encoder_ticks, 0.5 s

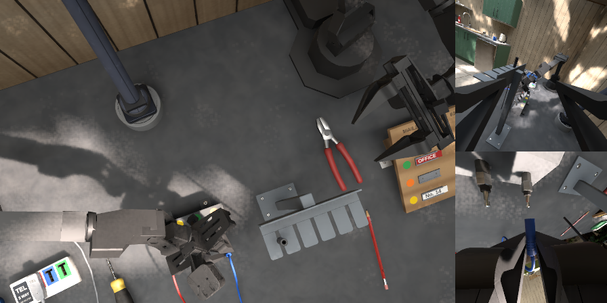R joints 64 30 82 153 -31 -108, 366 55 89, 48 45 -75, -28 89 35, 7. L joints -14 -31 135 86 92 93, 281 316 331, 19 -98 -5, -93 -19 31, 66. Camera 294 73 916, -13 7 -99, 41 91 1
2781,2393,2981,3785,1692,825,7,1889,1699,3584,3029,3099,3110,66

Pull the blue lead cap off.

2783,2397,2986,3775,1696,838,0,1889,1699,3584,3029,3099,3110,66
